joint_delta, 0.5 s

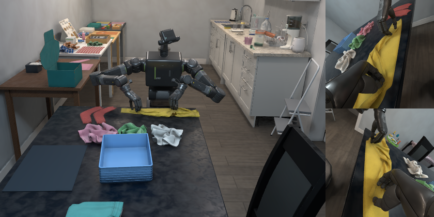R joints 74 64 -57 116 92 -65 -19, 473 -202 778, 0 0 -100, 42 91 0, 33, tips 15 23 124, 21 71 125, 4 70 125, -13 72 122, -28 74 109. L joints 64 37 -50 130 54 -86 28, 441 67 778, 0 0 -100, -71 70 0, 0, tips 14 -48 123, 22 -53 126, 5 -51 125, -13 -47 122, -28 -49 109. Torso joints 133. Base. Camera 2601 -64 1632, -93 2 -37, 2 100 2

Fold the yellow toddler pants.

R497499498497498502498476t501519495i500490498m501496499r500494500l500494500 L498499497498497503499500t503485494i498510495m500504498r500500500l500500500
